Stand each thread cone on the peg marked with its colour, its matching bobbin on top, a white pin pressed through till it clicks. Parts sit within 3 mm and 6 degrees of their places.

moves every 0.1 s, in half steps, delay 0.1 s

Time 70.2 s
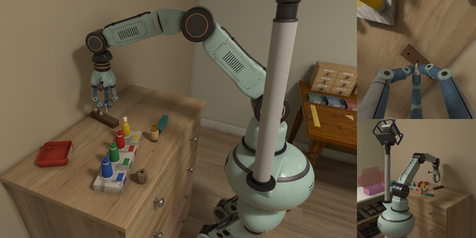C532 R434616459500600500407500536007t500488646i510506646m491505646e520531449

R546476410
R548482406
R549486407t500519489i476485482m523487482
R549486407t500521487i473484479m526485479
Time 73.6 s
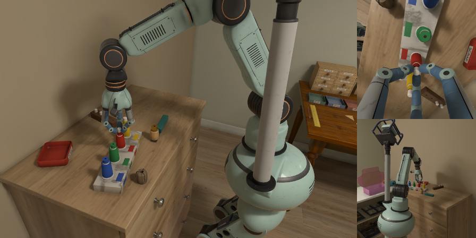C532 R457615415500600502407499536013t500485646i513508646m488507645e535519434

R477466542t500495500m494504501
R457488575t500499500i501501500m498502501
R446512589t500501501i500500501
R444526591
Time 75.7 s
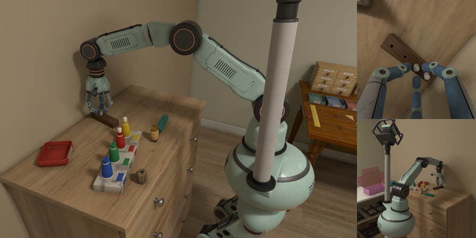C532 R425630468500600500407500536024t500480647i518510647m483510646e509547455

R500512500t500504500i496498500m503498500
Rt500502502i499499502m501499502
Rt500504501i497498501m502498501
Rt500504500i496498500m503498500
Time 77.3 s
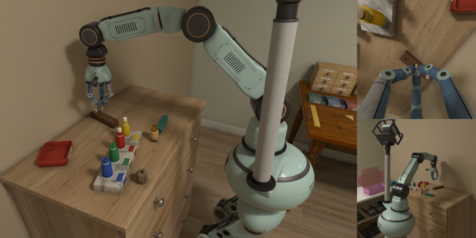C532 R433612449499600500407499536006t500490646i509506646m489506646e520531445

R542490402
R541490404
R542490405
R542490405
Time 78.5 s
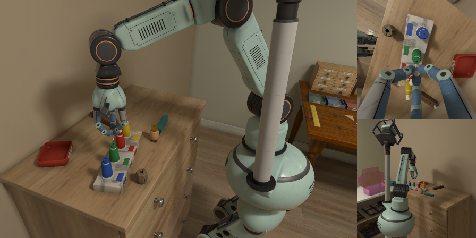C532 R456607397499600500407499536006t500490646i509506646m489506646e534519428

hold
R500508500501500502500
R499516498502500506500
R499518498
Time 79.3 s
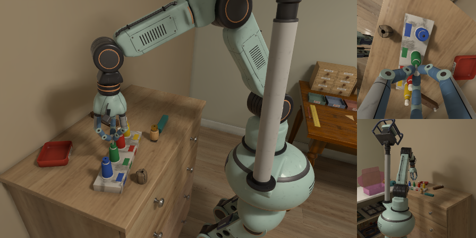C532 R456612397497600501407497536006t500490646i509506646m489506646e534520427

R500520500
R500522500
R500522500
R500526500
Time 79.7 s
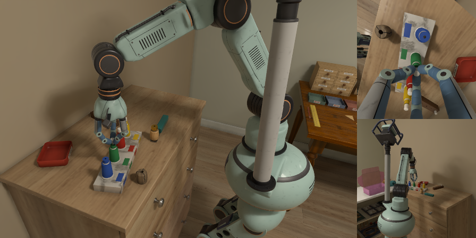C532 R456615397497600501407497536006t500490646i509506646m489506646e533520427

R498526501
R500520500t500524484m529483476
hold
R500520500502500499500
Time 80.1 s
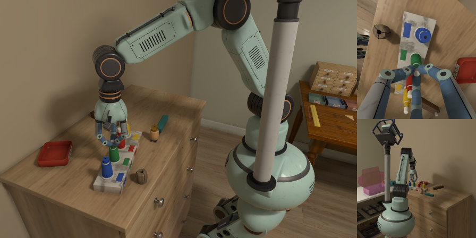C532 R456616397496600501407496536006t500490646i510505646m490506645e533521427

hold
hold
R500510500t500519489i476486482m523486484
R500502500t500507497i491495495m509495496
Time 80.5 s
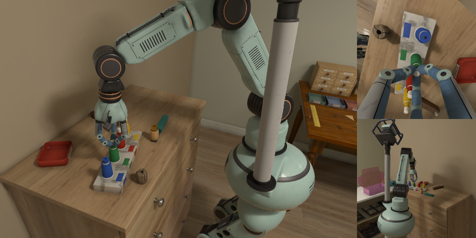C532 R456616397496600501407496536006t500490645i510506646m489506645e533520427

R498500501t500499500i501500500m499500500
R500496503t500497500i502501500m498501500
R500478503t500495499i504502499m496502499
R496460508498498501500t500493500i507504500m494503500
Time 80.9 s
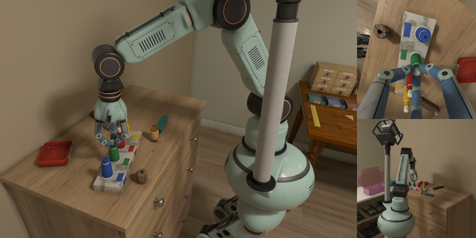C532 R456614397497600501407497536012t500486646i512507646m487508646e533520427

R480466542498496501500t500493500m494503500
R462484577500494500500t500496501m497502501
R451502593500492500500i501501501
R452514594500492500500
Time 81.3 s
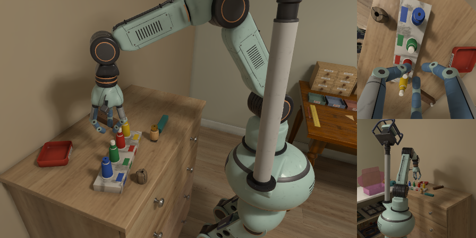C532 R450610408496600500406496533025t500480646i518510647m482510646e533520431

R454518593503494500500
R454520593503494500500i500500499
R454520593501492502500
R452522594500492500500
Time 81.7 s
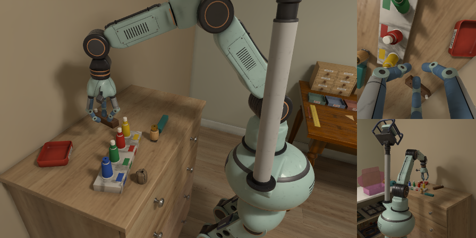C532 R438614432497600501404497527024t500480646i518510646m482511646e524527439

R453524591500494500500
R453524591501494502500
R453524591501494502500
R456526592501494502500
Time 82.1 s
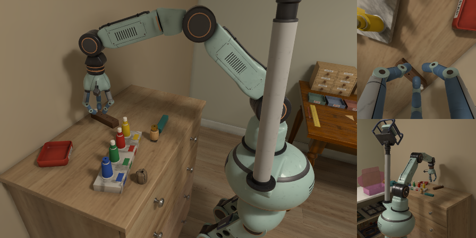C532 R428619452497600500402497522025t500480646i518511646m482511646e515537447

R454530593501492502500
R456530586501492502500
R466530566
R478526543503496500500
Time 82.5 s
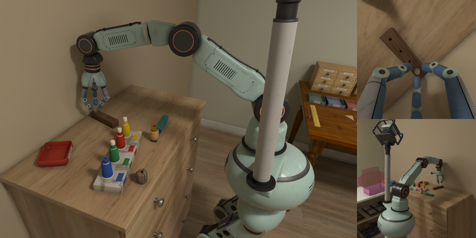C532 R420625469497600500402497517025t500480646i518511646m482511646e508548454

R491516520
R497504505500500500500
R500500500
hold
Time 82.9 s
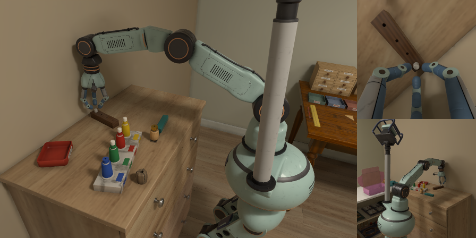C532 R418628473497600500401497516025t500480646i518511646m482511646e505555457

R500502500
R500512500
R500524500t500503500i497498500m503498500
R498526501t500506498i493496497m508495497
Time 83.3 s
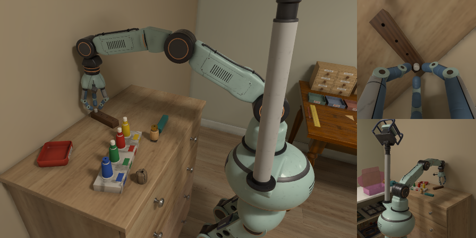C532 R418630473497600500401497516025t500480646i518511646m482510646e505555457

R498520501t500504500i497498500m503498500
R500512500t500504501i497498501m503498501
R500504500501500502500m502499502
Rt500504501i497498501m503498501
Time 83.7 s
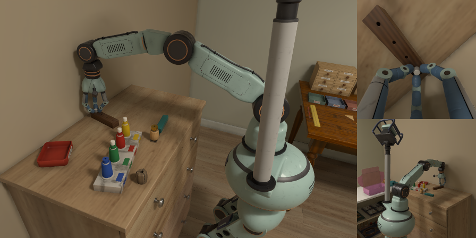C532 R418633473496600501401496516013t500486647i513508647m487508647e504556457

Rt500505500i496497500m505497500
Rt500505500i499499500m506497500
Rt500509495i488493493m513493492
R499502498t500518488i476486482m524486481
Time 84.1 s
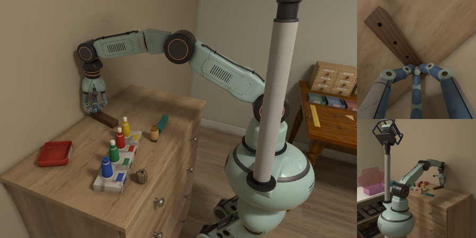C532 R418633473496600501401496516010t500488648i513507648m489506648e504555457

R499480498t500525482i468481472m532482471
R502450499i468482474m530483474
R507422492t500524484m529483475
R509408480t500523485i469483475
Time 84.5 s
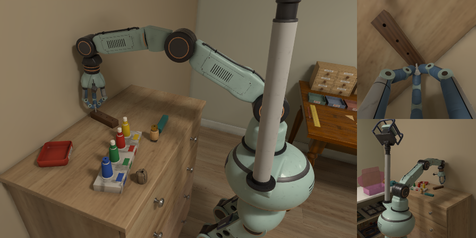C532 R418626473496600501401496516006t500490646i512506646m491506646e505554457

R520420451
R530444425
R537470409
R539486402
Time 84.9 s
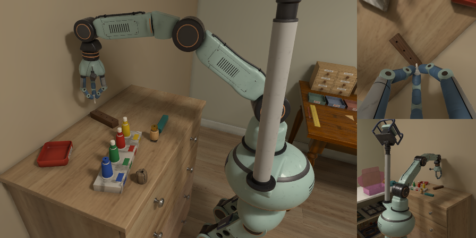C532 R423610460496600501401496516006t500490646i512506646m491505646e511543452

R539494402
R539496402
R541498401
R539498402
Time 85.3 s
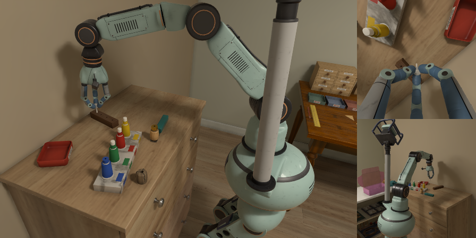C532 R431609439496600501401496516006t500490646i512506646m491505646e519531443

R538496400
R539496402
R538496400
R539496402
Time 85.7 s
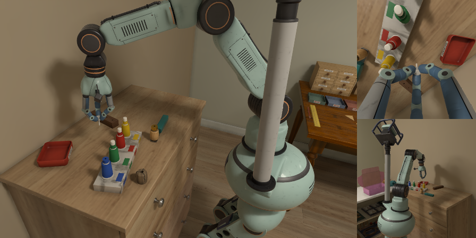C532 R440608417496600502401496516006t500490646i512506646m491505646e526525434

R539496402
R539496402
R538496400
R536496404
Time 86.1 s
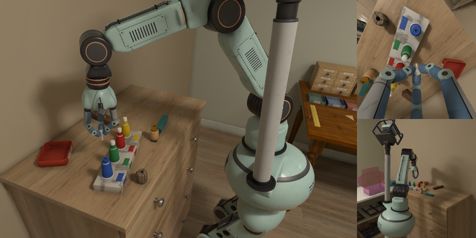C532 R449607395496600502401496516006t500490646i512506646m491505646e530523427

R530498425
R520498451i468483474
R510500477
hold
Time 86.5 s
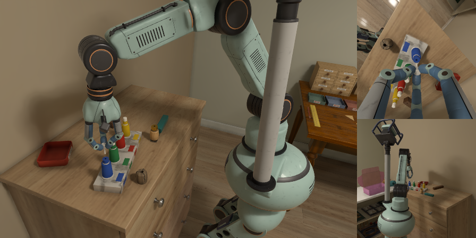C532 R455607380496600501401496516006t500490646i511506646m491505646e532522420

R500500500
hold
R500502500
R501508502497500500500
R500516503496500501500
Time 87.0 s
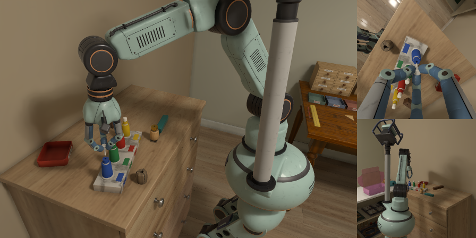C532 R455607380496600501401496516006t500490646i511506646m491505646e532522420

R498518501
R500518500
R500518500
R500518500
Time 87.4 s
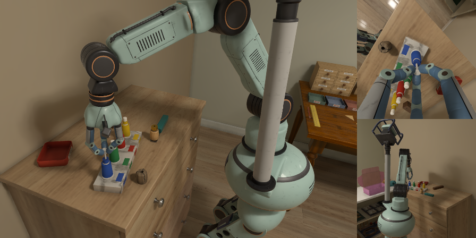C532 R455611380496600499401496516006t500490646i511506646m491505646e532523420

R500518500
R500520500
R500524500
R500522500
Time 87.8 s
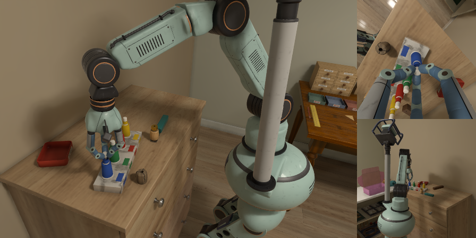C532 R455614380495600499401496516006t500490645i511506646m491505646e531523420

R500528500
R499532498t500523485i470483476
hold
R500520500
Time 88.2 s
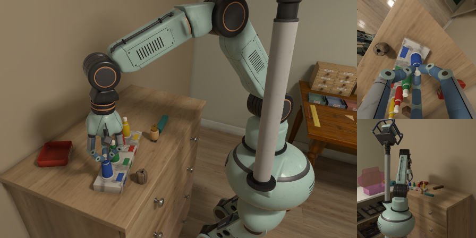C532 R455616380495600499401495516006t500490645i511507646m491506646e530524420

hold
hold
R500510500t500512494i483490490m516490490
R500502500t500499500i499500500m501500500
R500502500t500498500i501501500m498501500
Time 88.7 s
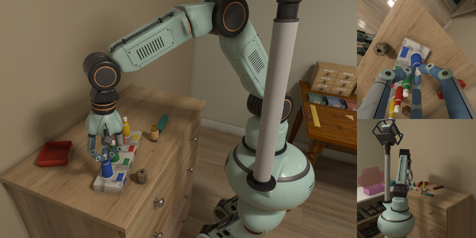C532 R455616380495600499401495516007t500490646i512507646m491506646e530524420

R500498500500500500500t500496500i503502500m497502500
R500478503497502505500t500493500i505503500m493504500
R499456511494504512500t500492501i506503500m493504500
R492438532493508521500i503502500m495503500
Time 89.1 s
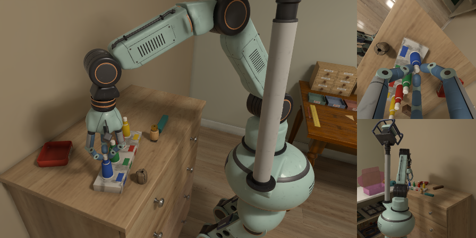C532 R455613380492600498402493517018t500484646i516509646m486509646e532523421

R486430552490512526500t500494500i504502500m494503500
R482432563490512529500t500488500i510506500m489506500
R481438566491512527500
R482450555493510523500i507504500
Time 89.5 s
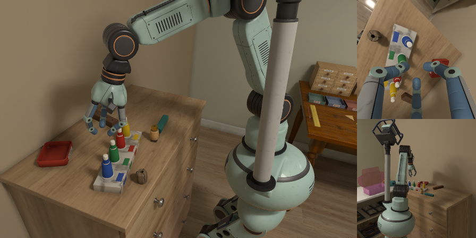C532 R450597394470595491408474527041t500471646i525514646m475515646e546512432

R487464541494508518500
R492482522
R498494507500502503500
hold
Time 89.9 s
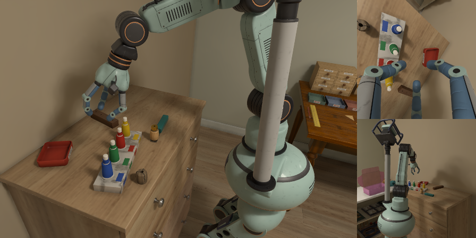C532 R448591399462592490411467532047t500468646i527516646m472516646e551510435

hold
hold
hold
hold
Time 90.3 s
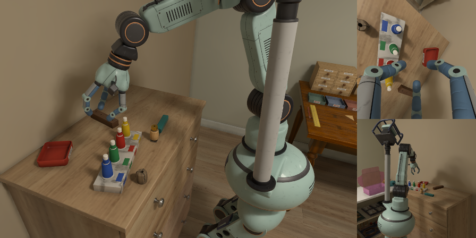C532 R448591399462592490411467532047t500468646i528516646m472516646e551510435

hold
hold
hold
hold
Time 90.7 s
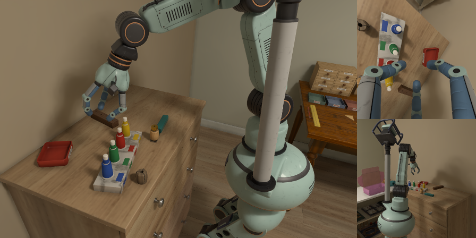C532 R448592399462592490411467532047t500468646i528516646m472516646e551510435

done
